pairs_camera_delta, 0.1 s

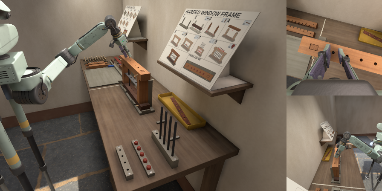R -107 -290 1215, 38 64 67, 60 38 -70, 22. Base. Camera 622, 0 -88 -48

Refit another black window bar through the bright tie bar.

position x=+8 y=+6 z=-29 rotation rx=+0.0 ry=+1.1 rz=+0.6
